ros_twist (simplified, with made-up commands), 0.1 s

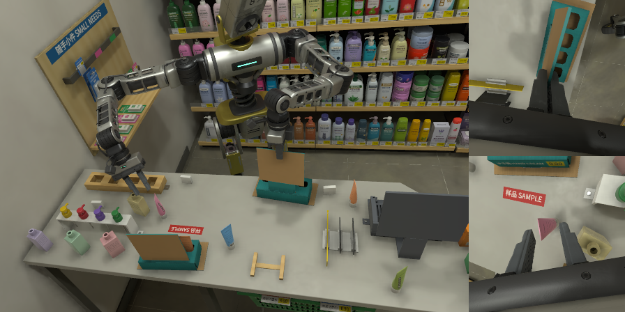R 407 -484 167, 36 21 -91, 0 -97 -23, 34. L 480 -2 222, 4 -4 -100, -85 52 -5, 2. Base. Camera 1286 -220 1027, -73 6 -68, 22 96 -15

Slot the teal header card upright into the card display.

right_twist: {linear: {x: 0.000, y: 0.000, z: 0.000}, angular: {x: 0.00, y: 0.00, z: 0.00}}
right_gripper: {position: 0.034}
left_twist: {linear: {x: 0.007, y: -0.013, z: 0.001}, angular: {x: 0.09, y: 0.05, z: 0.08}}
left_gripper: {position: 0.004}
cmd_vel: {linear: {x: 0.000, y: 0.000}, angular: {z: 0.00}}
